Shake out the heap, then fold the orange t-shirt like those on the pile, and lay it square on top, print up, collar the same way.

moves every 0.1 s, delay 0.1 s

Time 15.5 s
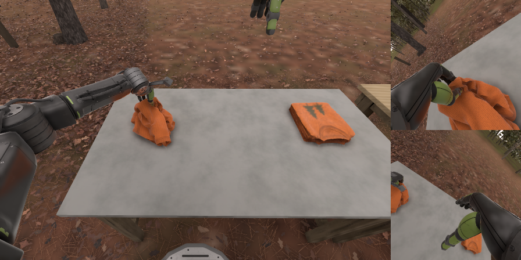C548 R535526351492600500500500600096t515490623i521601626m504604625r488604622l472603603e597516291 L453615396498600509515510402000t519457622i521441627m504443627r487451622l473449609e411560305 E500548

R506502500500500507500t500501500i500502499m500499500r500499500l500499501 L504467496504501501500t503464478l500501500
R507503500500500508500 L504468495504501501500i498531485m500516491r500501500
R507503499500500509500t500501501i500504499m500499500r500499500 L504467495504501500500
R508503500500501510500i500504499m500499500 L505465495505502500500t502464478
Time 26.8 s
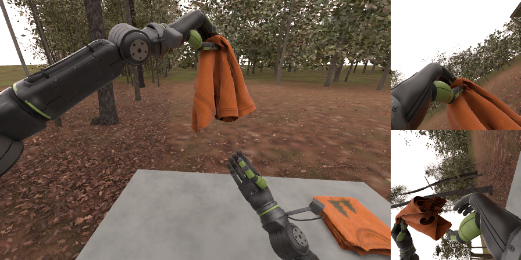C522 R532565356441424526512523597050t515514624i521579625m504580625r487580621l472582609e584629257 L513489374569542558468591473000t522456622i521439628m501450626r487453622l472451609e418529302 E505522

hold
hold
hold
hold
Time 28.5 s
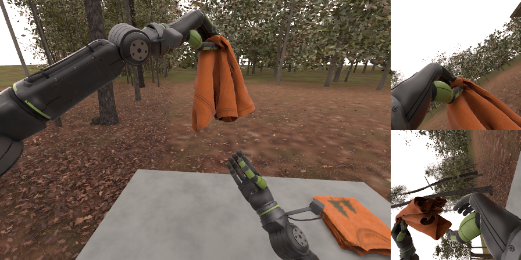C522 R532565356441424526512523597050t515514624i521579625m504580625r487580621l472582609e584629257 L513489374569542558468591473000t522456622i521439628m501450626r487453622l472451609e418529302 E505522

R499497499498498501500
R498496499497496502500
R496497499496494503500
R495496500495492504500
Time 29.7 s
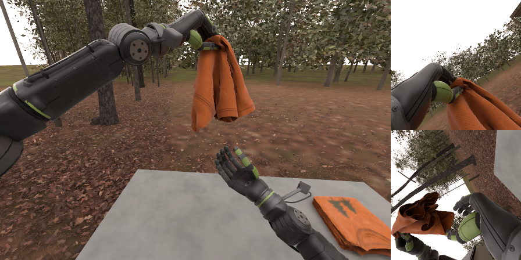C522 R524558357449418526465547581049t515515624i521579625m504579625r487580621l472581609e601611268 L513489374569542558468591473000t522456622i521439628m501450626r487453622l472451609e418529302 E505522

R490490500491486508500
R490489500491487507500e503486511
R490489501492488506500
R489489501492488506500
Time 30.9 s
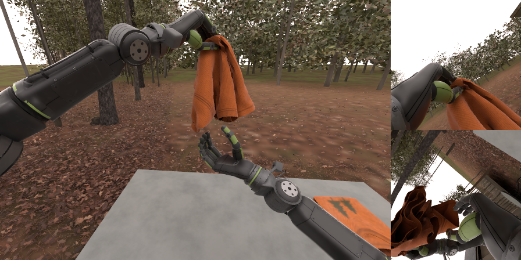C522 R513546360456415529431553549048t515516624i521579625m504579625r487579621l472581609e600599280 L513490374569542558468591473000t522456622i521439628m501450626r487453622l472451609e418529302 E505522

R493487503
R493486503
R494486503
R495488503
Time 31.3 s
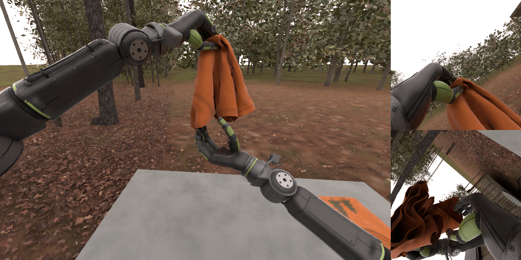C522 R510540361455415529431553549048t515516624i521579625m504579625r487579621l472581609e599593284 L513489374569542558468591473000t522456622i521439628m501450626r487453622l472451609e418529302 E505522

R496489502
R496492501
R498494501
R499497500
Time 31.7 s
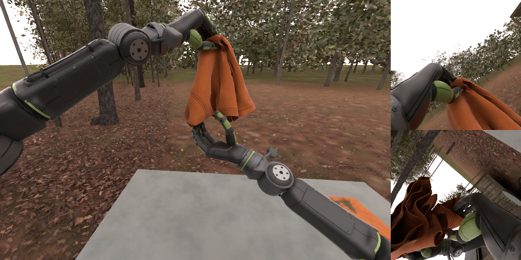C522 R509537363455415529431553549048t515516624i521579625m504579625r487579621l472581609e598590286 L513489374569542558468591473000t522456622i521439628m501450626r487453622l472451609e418529302 E505522

hold
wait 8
Rt500502500i500497500m500497500r500497500l500497500
R499498499t500509500i500496500m500498500r500495500l500494500
R498497500t500504500i500496500m500496500l500496500
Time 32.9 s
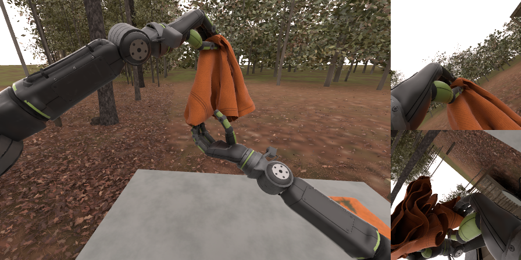C522 R509537363455415529431553549043t515518624i521576625m504577625r487576622l472578609e598590287 L513489374569542558468591473000t522456622i521439628m501450626r487453622l472451609e418529302 E505522

R497497500t500507500i500496500r500495500l500495500
R496497501t501520495i500489498m500493498r500495500l500496500
R496496501t500503500i500496500m500495500r500495500l500495500
R497496501t500498501i500497501
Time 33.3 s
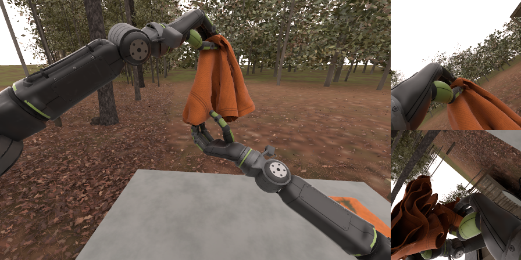C522 R507536364455415529431553549021t516533622i521568624m504570624r487570622l472572609e597589288 L513489374569542558468591473000t522456622i521439628m501450626r487453622l472451609e418529302 E505522

R498496500t499495502i500499501m500497501r500496500l500496500
R498497500i500496500m500496500
Rt501509498i500495499m500498499r500495500l500495500
R499498499t503526491i499486496m500494498r500496500
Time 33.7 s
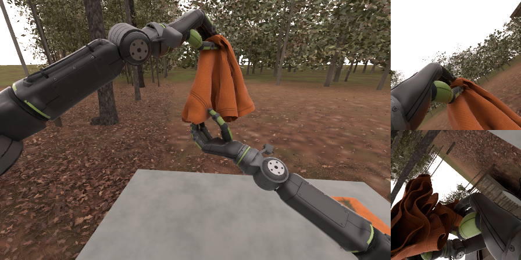C522 R506535364455415529431553549022t515529624i521565625m504567625r487566622l472568609e597588289 L513489374569542558468591473000t522456622i521439628m501450626r487453622l472451609e418529302 E505522

Rt505538482i499480492m500490496r500496500l501496500
Rt504532482i499481492m500489496
Rt503525486i500483493m500492497r500497500l500497500
Ri500481493m500494499r500497500l500497500
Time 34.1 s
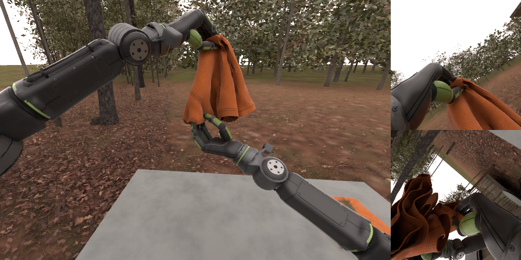C522 R506535364455415529431553549000t516548618i520560624m504558621r488562622l473564609e597588289 L513489374569542558468591473000t522456622i521439628m501450626r487453622l472451609e418529302 E505522

Rt504522487i500479492m501494499r500497500l500496500
Rt504522486i498477491m501493498r500496500l500496500
Rt504523486m501492498r500496500l500496500
Ri496477490
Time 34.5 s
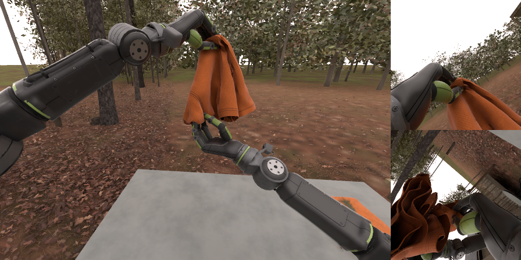C522 R506535364455415529431553549000t518550618i525559625m505557623r487557622l472559609e597588289 L513489374569542558468591473000t522456622i521439628m501450626r487453622l472451609e418529302 E505522

Rt503524485i495477490m500492497r500497500l500498500
Rt504525485i497476490m500492497l500498500
Ri501474489r500498500
Rt504525484m500491496r500498500l500498500
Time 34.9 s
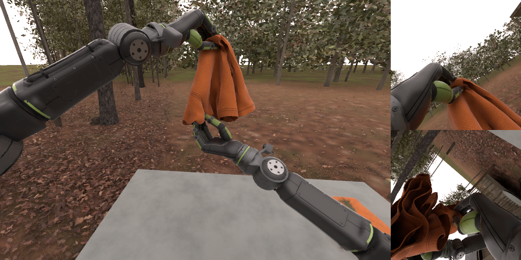C522 R506535364455415529431553549000t517551618i522560626m504556624r487554622l472556609e597588289 L513489374569542558468591473000t522456622i521439628m501450626r487453622l472451609e418529302 E505522

Rt504526484i498473488m500490496l500498500
hold
Rt505526483r500499500
Ri500471487m502489495r500498500l500499500
Rt505527482
Rm501489495
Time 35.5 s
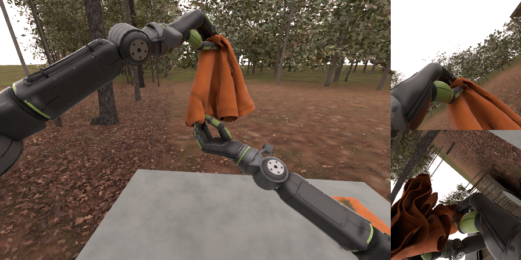C522 R506535364455415529431553549000t516551619i520561626m504556624r487552622l472554609e597588289 L513489374569542558468591473000t522456622i521439628m501450626r487453622l472451609e418529302 E505522

Rt505527482
hold
Ri499471487
hold
Rl500499500
Rt505528482
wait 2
Ri498470486m501488494r500499500
Re497505500
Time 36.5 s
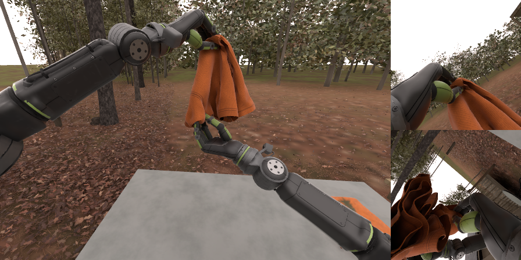C522 R506535364455415529431553549000t516551619i521561627m503555625r487551622l472552609e597588289 L513489374569542558468591473000t522456622i521439628m501450626r487453622l472451609e418529302 E505522

hold
Rl501499500e495507500
Rt504528481m502490495e493510500
Re491514499
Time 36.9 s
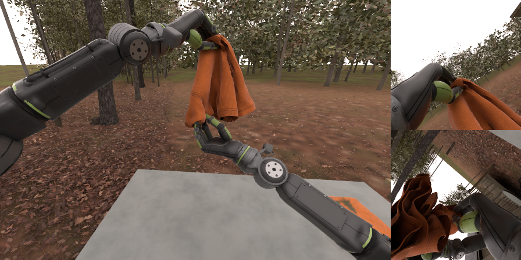C522 R506535364455415529431553549000t517551619i523560627m503553624r487550622l472552609e595590288 L513489374569542558468591473000t522456622i521439628m501450626r487453622l472451609e418529302 E505522

R499499498e487518499
Re481523499
Re476527498
R499498498e471529498
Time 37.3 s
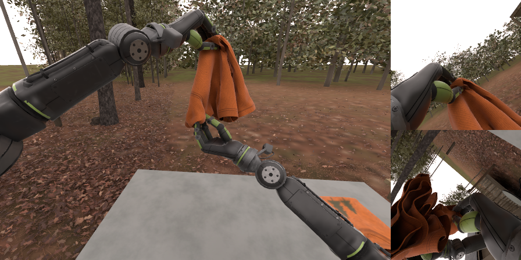C522 R506535364455415529431553549000t517551619i523560627m503554624r487550622l473552609e588599288 L513490374569542558468591473000t522456622i521439628m501450626r487453622l472451609e418529302 E505522

Re466528498
Re466524497
R501498498501501500500e478514498 L499498498
R501498498502501499500e493504500
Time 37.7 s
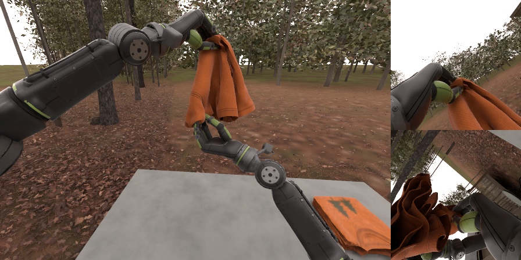C522 R506535364455415529431553549000t517551619i523560627m503554624r487550622l473552609e576609286 L513489374569542558468591473000t522456622i521439628m501450626r487453622l472451609e418529302 E505522

R502498499502502497500e501498501 L498500498
R503498499503503496500 L497500498500500501500
R504497499504503494500 L495501499499499501500
R504497499505504493500 L494502499499499501500
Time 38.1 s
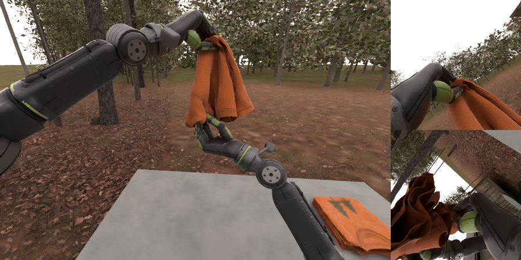C522 R507535364452417528435555553000t517551619i523560627m503554624r487550622l473552609e577608287 L511490374569543558467590472000t522456622i521439628m501450626r487453622l472451609e417529301 E505522

R505497499506505492500 L493501498499499501500
R505497499506505491500 L492501498499499501500
R505497499507506489500 L491501499499498502500
R506496499508506488500 L490503499498498502500
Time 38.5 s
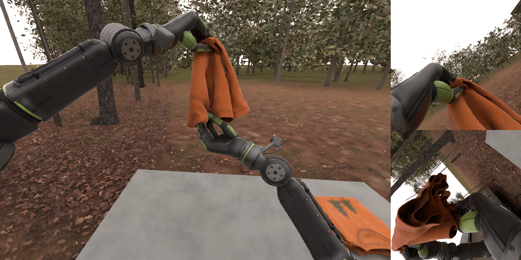C522 R509534365444421524447557562000t517552619i523560627m503554624r487550622l473551609e581605287 L508491375567545559466589470000t522456622i521439628m501450626r487453622l472451609e414530301 E505522

R507496500508507488500 L490503499498499502500
R507496500508507488500 L489503499498499502500
R506495499509507487500 L489503499498498502500
R506495499510508486500 L488502499498498502500
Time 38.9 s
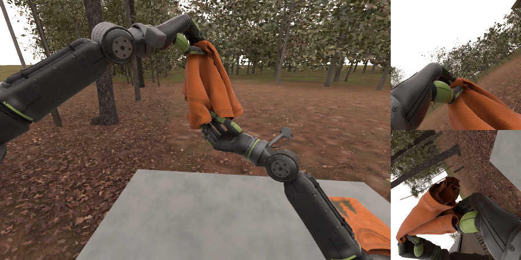C522 R511534365432430522465557574000t517552619i523560627m503554624r487550622l473551609e586601288 L503493375564549559464587466000t522456622i521440628m501450626r487453622l472451609e411530299 E505522

R507495499510508485500e507492502 L488503499498498502500e493498495
R507495500510508485500 L488503499498498502500
R507495499510508486500 L489503499498498502500
R507495499510507486500 L488504499498498503500
